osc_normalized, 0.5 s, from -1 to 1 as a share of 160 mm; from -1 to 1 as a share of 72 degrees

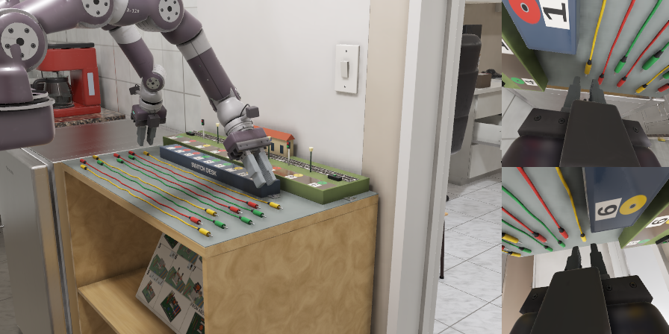R 552 -278 57, 2 -65 -76, 100 3 1, 21. L 545 311 47, 2 42 -91, -100 6 1, 21. Base. Camera -167 -1174 408, 58 77 -27, 80 -61 -1

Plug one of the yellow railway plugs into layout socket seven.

[0.001, -0.004, -0.002, 0.000, 0.000, 0.000, 0.55, 0.000, -0.198, 0.055, 0.221, -0.014, -0.001, 0.56, 0.000, 0.000, 0.000]
